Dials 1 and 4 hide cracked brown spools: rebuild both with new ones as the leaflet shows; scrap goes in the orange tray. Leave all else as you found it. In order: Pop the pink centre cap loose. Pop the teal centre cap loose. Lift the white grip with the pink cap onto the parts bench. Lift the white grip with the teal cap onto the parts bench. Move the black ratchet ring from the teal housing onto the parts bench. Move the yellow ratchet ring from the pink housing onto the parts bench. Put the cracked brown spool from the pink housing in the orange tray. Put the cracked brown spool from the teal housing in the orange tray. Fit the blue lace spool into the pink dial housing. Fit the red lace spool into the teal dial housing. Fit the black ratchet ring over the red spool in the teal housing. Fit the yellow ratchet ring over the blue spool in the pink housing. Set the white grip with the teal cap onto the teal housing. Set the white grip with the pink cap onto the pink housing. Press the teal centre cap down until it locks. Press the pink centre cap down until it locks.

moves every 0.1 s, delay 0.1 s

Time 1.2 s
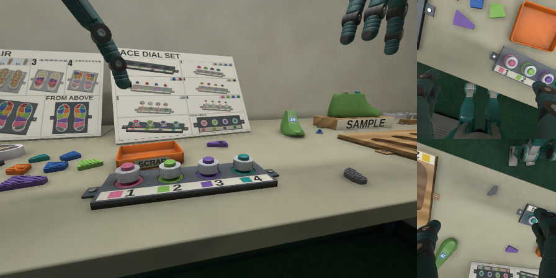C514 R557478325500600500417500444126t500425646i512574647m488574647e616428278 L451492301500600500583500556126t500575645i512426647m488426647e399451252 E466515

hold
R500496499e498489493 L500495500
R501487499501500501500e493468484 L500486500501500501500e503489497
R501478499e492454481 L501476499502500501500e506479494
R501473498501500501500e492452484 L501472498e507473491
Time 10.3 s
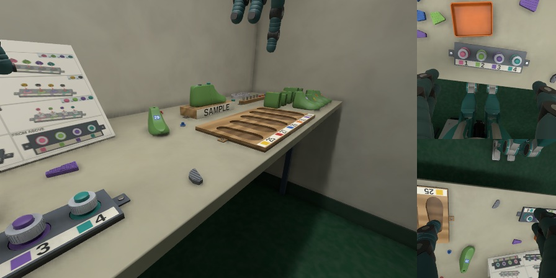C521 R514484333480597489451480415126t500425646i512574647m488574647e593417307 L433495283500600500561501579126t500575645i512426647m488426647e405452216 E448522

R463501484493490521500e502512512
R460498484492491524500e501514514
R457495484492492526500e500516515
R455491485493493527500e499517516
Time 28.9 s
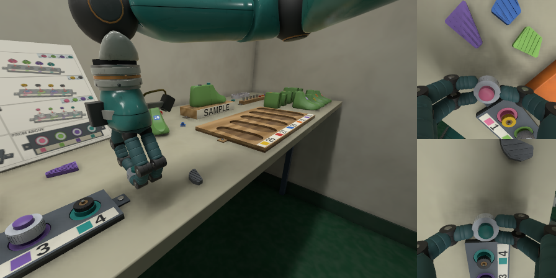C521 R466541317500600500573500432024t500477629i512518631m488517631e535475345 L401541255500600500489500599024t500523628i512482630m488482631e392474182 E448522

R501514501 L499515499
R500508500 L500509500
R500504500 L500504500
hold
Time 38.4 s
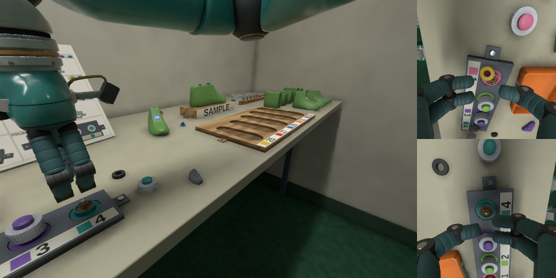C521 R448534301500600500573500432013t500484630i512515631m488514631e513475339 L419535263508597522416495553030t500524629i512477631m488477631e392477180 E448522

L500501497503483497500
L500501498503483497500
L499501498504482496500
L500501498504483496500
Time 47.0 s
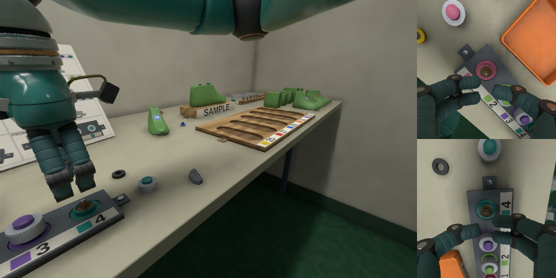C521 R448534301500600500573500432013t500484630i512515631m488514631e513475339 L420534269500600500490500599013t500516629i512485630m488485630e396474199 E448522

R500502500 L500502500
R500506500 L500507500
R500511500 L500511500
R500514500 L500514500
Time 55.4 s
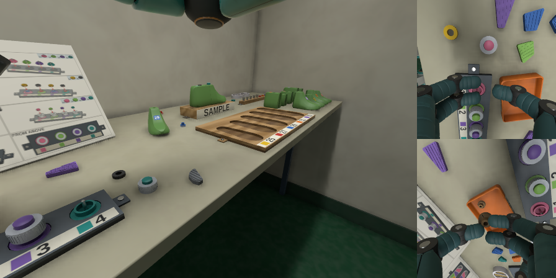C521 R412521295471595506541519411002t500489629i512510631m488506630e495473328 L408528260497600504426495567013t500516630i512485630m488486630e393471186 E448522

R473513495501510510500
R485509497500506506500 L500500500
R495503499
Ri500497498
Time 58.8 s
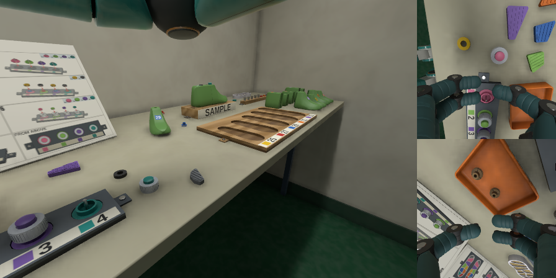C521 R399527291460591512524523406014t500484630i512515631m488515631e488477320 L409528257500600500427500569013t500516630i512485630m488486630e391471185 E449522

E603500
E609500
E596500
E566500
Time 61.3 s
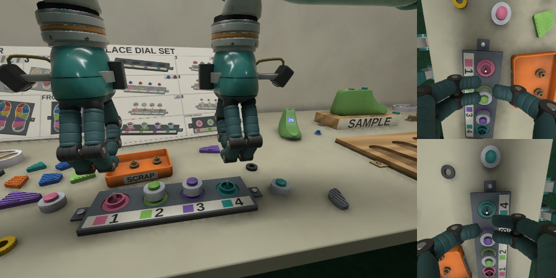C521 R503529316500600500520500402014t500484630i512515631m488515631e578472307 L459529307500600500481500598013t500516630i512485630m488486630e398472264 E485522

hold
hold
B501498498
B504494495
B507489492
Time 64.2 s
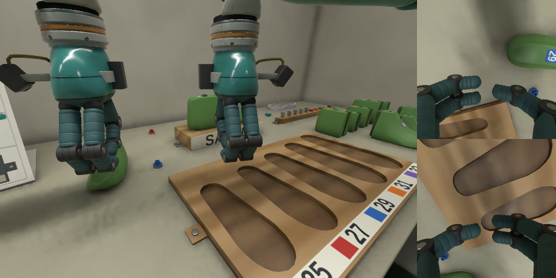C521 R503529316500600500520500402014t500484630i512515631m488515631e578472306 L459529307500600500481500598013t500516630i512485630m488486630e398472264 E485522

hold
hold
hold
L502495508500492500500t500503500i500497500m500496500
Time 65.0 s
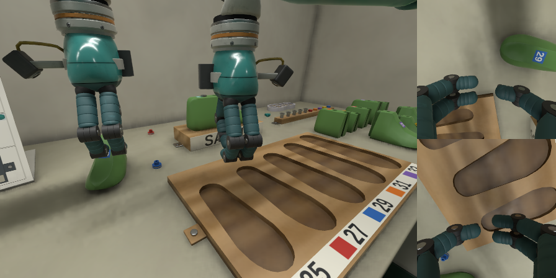C521 R503529316500600500520500402014t500484630i512515631m488515631e578472307 L460524314500600500463500593023t500521630i512481630m488480630e402470267 E485522

L508505537500481500500
L507516536500481501500
L507520532501482501500
L506520526501482500500
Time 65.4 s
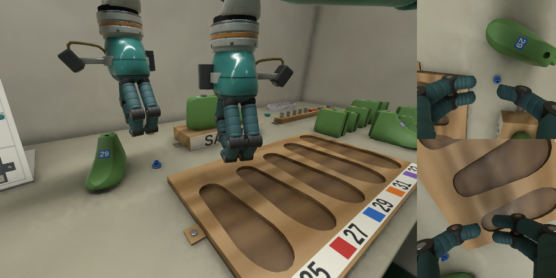C521 R503529316500600500520500402014t500484630i512515631m488515631e578472307 L463525329500600499438501578025t500522630i512479630m488479631e415470273 E485522

L504517519501483500500
L502510510501489500500
L501503504
hold
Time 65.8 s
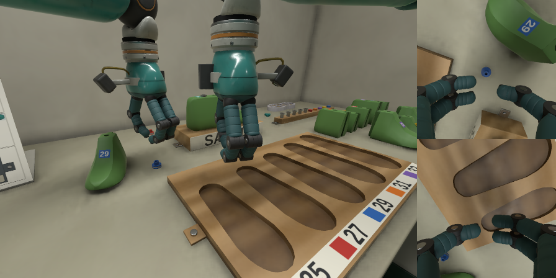C521 R503529316500600500520500402014t500484630i512515631m488515631e578472307 L465532337500600500421500562025t500522630i512479630m488479631e424473276 E485522

hold
L501514500
L502527501
L502533501
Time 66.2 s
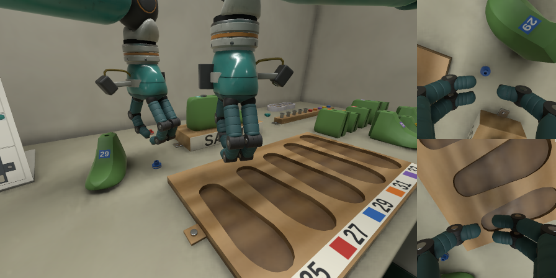C521 R503529316500600500520500402014t500484630i512515631m488515631e578472307 L465534338500600500421500562025t500522630i512479630m488479631e425474276 E485522

L502530501
L501522500
L501512500
L500505500
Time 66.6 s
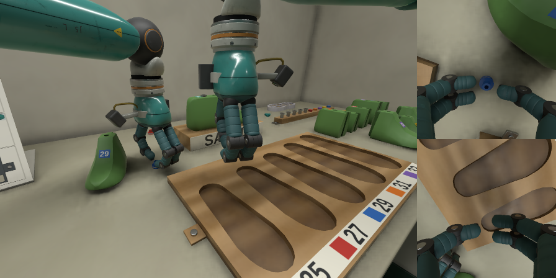C521 R503529316500600500520500402014t500484630i512515631m488515631e578472307 L466547338500600500421500562025t500522630i512479630m488479631e427480275 E485522

hold
hold
Lt500494500i500504500m500504500
Lt500493500i500505500m500505500
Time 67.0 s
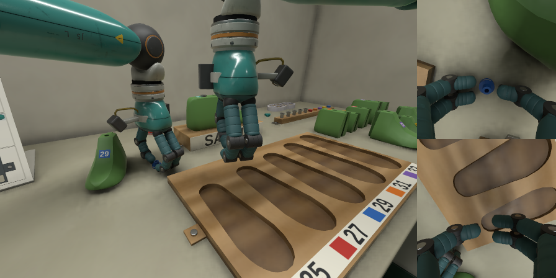C521 R503529316500600500520500402014t500484630i512515631m488515631e578472307 L466548338500600500421500562025t500522630i512479630m488479631e427481275 E485522

Li500505500m500505500
Lt500497500i500505500m500505500
Lt500498500i500505500m500505500
Lt500498500i500505500m500505500
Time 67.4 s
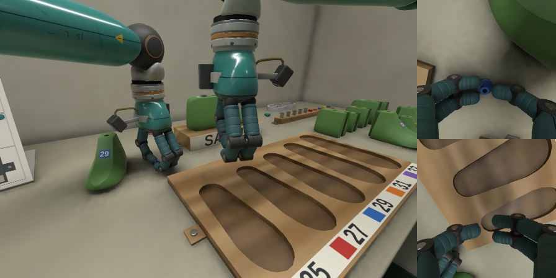C521 R503529316500600500520500402014t500484630i512515631m488515631e578472307 L466548338500600500421500562013t500515630i512485631m488485631e427481275 E485522

Lt500503500i500500499m500505500
Li500499499m500505500
Lm500505500
Lt500497498i500502499m500500499
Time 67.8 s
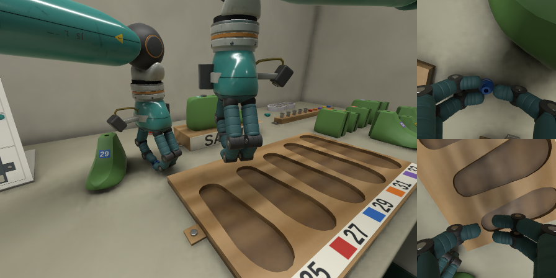C521 R503529316500600500520500402014t500484630i512515631m488515631e578472307 L466548338500600500421500562012t500517630i512486630m488491631e427481275 E485522

Lt500494498i500505499m500500499
Lt500494500i500505500m500504500
Lt500499500i500501500m500502500
Lt500498499i500503498m500503499
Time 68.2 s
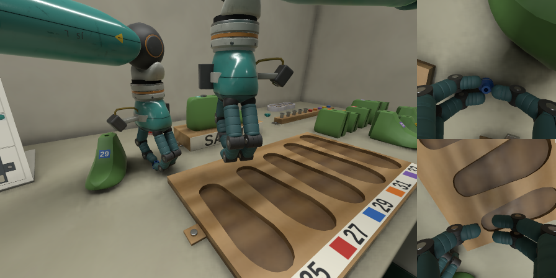C521 R503529316500600500520500402014t500484630i512515631m488515631e578472307 L466548338500600500421500562009t500515630i512486632m488492631e427481275 E485522

Lt500496497i500504496m500503497
Li500504497m500503498
Lt500496498i500505498m500503499
Lt500497499i500505498m500501500
hold
L500500500t500496499m500502500
L500497500t500496498i500506497
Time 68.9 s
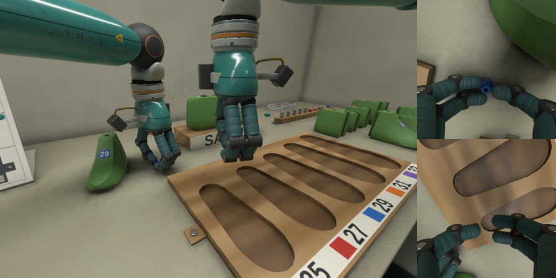C521 R503529316500600500520500402014t500484630i512515631m488515631e578472307 L466548338500600500421500562008t500515629i512485631m488494630e427481275 E485522

L500493500t500495498
L500486500m500502499
L500479500500501500500
L499473497500507500500i500507497
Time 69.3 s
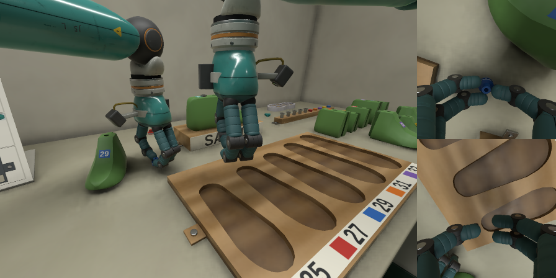C521 R503529316500600500520500402014t500484630i512515631m488515631e578472307 L466544338500600500421500562007t500515630i512485631m488495630e426479275 E485522

L497470492500514500500
L494474481500518500500
L492482470499519500500
L490489465499519500500
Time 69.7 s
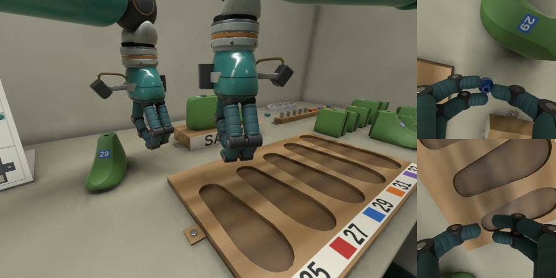C521 R503529316500600500520500402014t500484630i512515631m488515631e578472306 L465533334500600501434500575007t500515630i512485631m488495630e420473274 E485522

L490494463499519500500
L491497463499519500500i500507496m500500501
L491498465499519500500
L492498471499519500500
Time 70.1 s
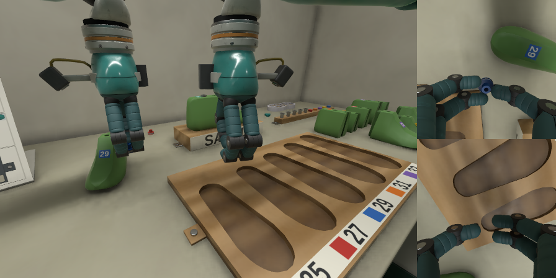C521 R503529316500600500520500402014t500484630i512515631m488515631e578472307 L461529318500600500458500591007t500515630i512485631m488495630e405472269 E485522

L494499478500517500500
L497500487500510499500
hold
L500500500499501500500
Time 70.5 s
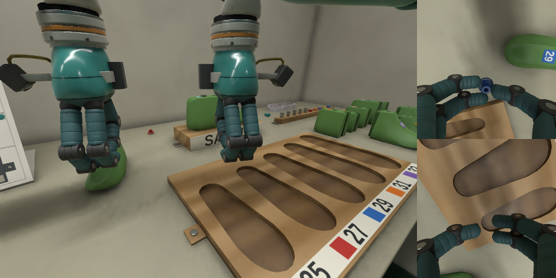C521 R503529316500600500520500402014t500484630i512515631m488515631e578472307 L458529308500600501480499598007t500514630i512485631m488495630e398472264 E485522

hold
hold
hold
B500500505
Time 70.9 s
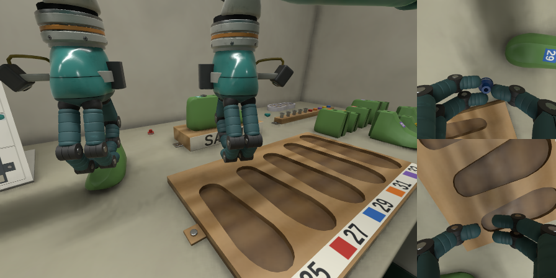C521 R503529316500600500520500402014t500484630i512515631m488515631e578472307 L458529308500600500481500598007t500514630i512485631m488495630e398472264 E485522

B500500515
B499500526
B499499536
B500498545
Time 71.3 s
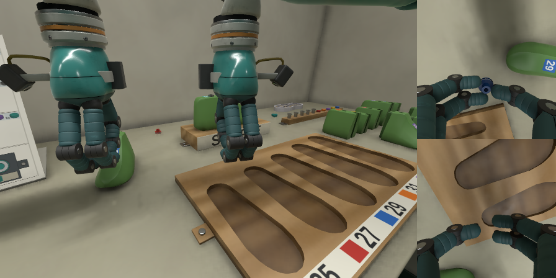C521 R503529316500600500520500402014t500484630i512515631m488515631e578472306 L458529308500600500481500598007t500514630i512485631m488495630e398472264 E485522

B500498553
B499498560
B499498567
B499498572
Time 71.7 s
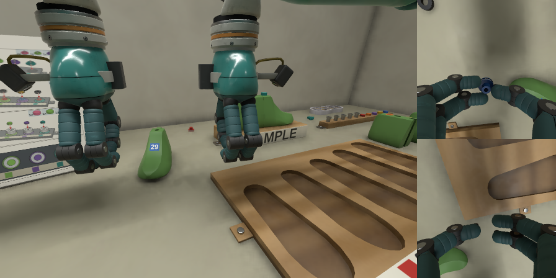C521 R503529316500600500520500402014t500484630i512515631m488515631e578472306 L458529308500600500481500598007t500514630i512485631m488495630e398472264 E485522

B499498575
B499498578
B500498579
B500498578
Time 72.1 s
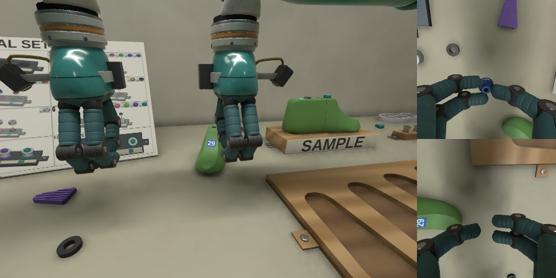C521 R503529316500600500520500402014t500484630i512515631m488515631e578472307 L458529308500600500481500598007t500514630i512485631m488495630e398472264 E485522

B499498575
B499498572
B499498567
Li500507495m500499501 B499498561
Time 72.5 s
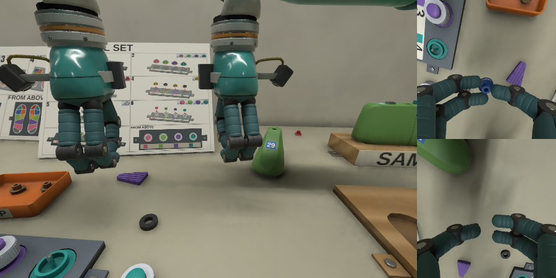C521 R503529316500600500520500402014t500484630i512515631m488515631e578472307 L458529308500600500481500598007t500514630i512485631m488495630e398472264 E485522

B499498554
B500499546
B500499536
B500499526
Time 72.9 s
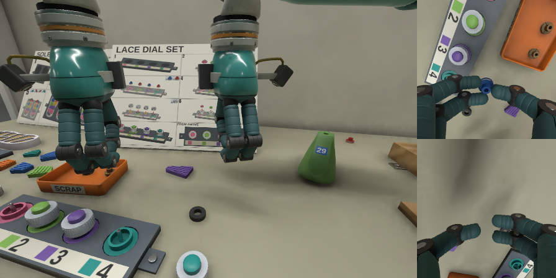C521 R503529316500600500520500402014t500484630i512515631m488515631e578472307 L458529308500600500481500598007t500514630i512485631m488495630e398472264 E485522

B500500516
hold
hold
hold
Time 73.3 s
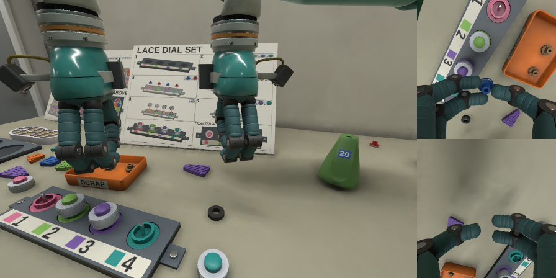C521 R503529316500600500520500402014t500484630i512515631m488515631e578472307 L458529308500600500481500598007t500514630i512485631m488495630e398472264 E485522

hold
R512498505500505500500t500496500i500504500m500504500
R525495512500509500500t500494500i500506500m500506500
R536492517500510500500
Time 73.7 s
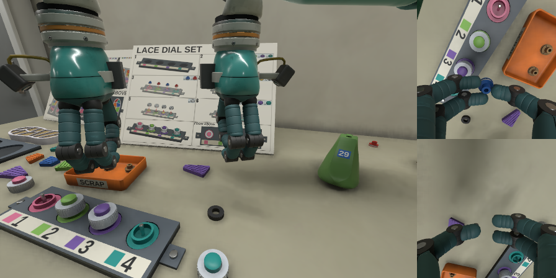C521 R505528317500600500517500401015t500483630i512516631m488515631e580472306 L458529308500600500481500598007t500514630i512485631m488495630e398472264 E485522

R544491520500511500500
R547491521500511500500
R547491522500511500500
R546490522500510499500
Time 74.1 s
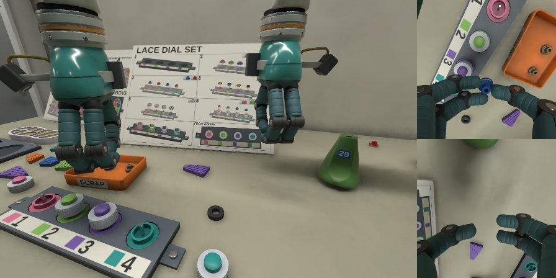C521 R523525325500600500500500400025t500478630i512521631m488520631e594468300 L458529308500600500481500598007t500514630i512485631m488495630e398472264 E485522

R547490522500510499500
R547491522500511500500
R547492522500511500500e520488484
R547496522500511499500
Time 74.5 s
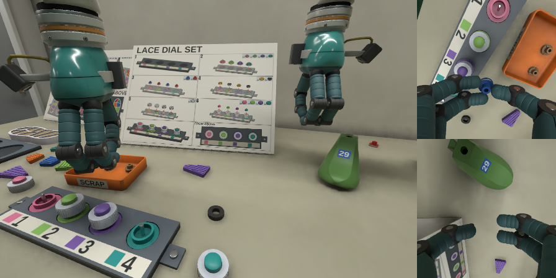C521 R544520335500600500484500401025t500478630i512521631m488520631e606464293 L458529308500600500481500598007t500514630i512485631m488495630e398472264 E485522

R547500522500511500500
R547506521500510500500
R547509522500510499500
R546511522500511499500
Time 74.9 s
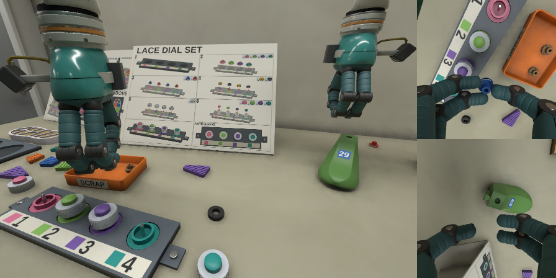C521 R565521345499600500468499405025t500478630i512521631m488520631e613462287 L458529308500600500481500598007t500514630i512485631m488495630e398472264 E485522

R546512522501511500500
R546512521501511500500
R546512521501510499500
R546513522500510499500e494505506
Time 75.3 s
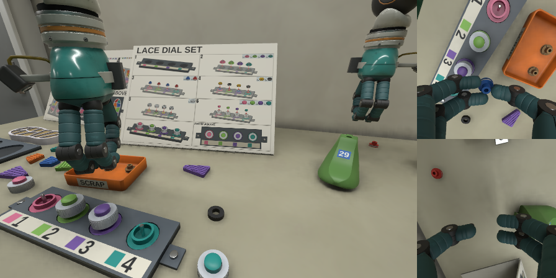C521 R585526355499600500453499412025t500478630i512521631m488520631e614464286 L458529308500600500481500598007t500514630i512485631m488495630e398472264 E485522

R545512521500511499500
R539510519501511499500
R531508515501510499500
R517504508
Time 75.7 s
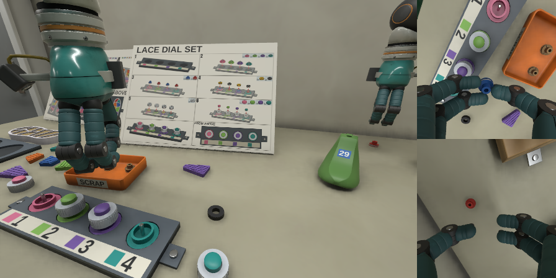C521 R604531364500600499439499420025t500478630i512521631m488520631e611467289 L458528308500600500481500598007t500514630i512485631m488495630e398472264 E485522

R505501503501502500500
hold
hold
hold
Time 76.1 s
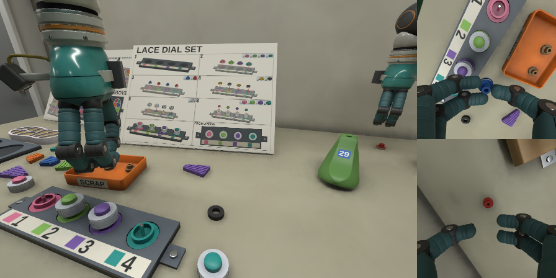C521 R609532366500600500435500424025t500478630i512521631m488520631e609468291 L458528308500600500481500598007t500514630i512485631m488495630e398472264 E485522

R504500488
R509502477
R510515476
R507529481
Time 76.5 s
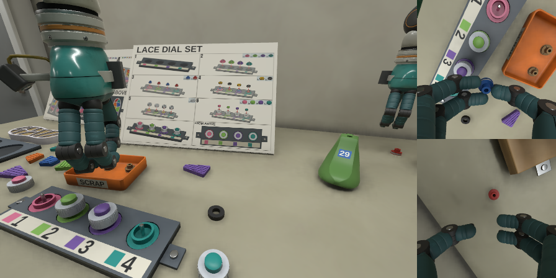C521 R611532361500600500435500424025t500478630i512521631m488520631e614467286 L458529308500600500481500598007t500514630i512485631m488495630e398472264 E485522

R504532490499500500500
R502528497
R500520500
R500511500
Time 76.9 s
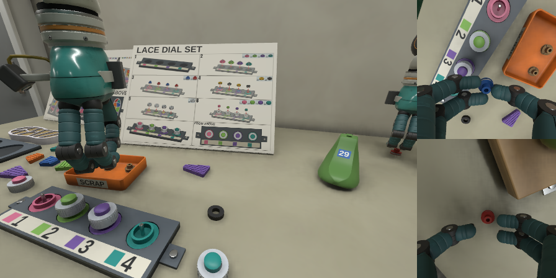C521 R613545356500600500435500424025t500478630i512521631m488520631e617471283 L458529308500600500481500598007t500514630i512485631m488495630e398472264 E485522

hold
hold
Rt500506500i500495500m500495500
Rt500507500
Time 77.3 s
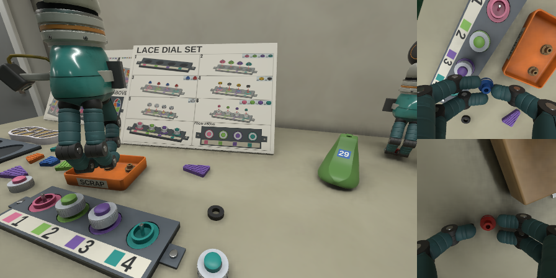C521 R613548356500600500435500424025t500478630i512521631m488520631e617472283 L458528308500600500481500598007t500514630i512485631m488495630e398472264 E485522

Ri500495500m500495500
Rt500503500i500494500m500495500
Rt500502500i500495500m500495500
Rt500497500i500499500m500495500 Lt500495496
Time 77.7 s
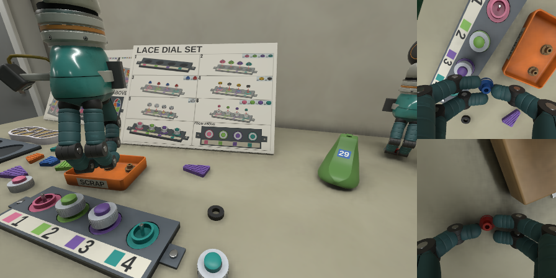C521 R613548356500600500435500424013t500485630i512515631m488515631e617472283 L458529308500600500481500598007t500514630i512485631m488495630e398472264 E485522

Ri500500499m500494500
Rm500494500
Rm500494500
Rt500503499i500498499m500499499
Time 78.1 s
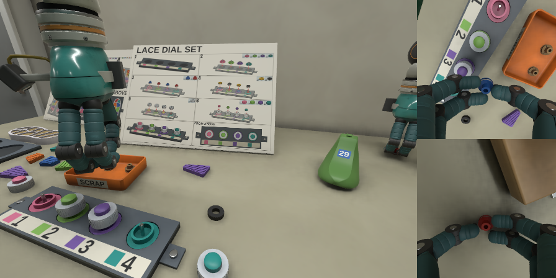C521 R613548356500600500435500424012t500482630i512514631m488508631e617472283 L458529308500600500481500598007t500514629i512485631m488495631e398472264 E485522

Rt500505498i500496499m500499498
Rt500506500i500495500m500498500
Rt500501500i500499500m500499500
Rt500503498i500497498m500498499
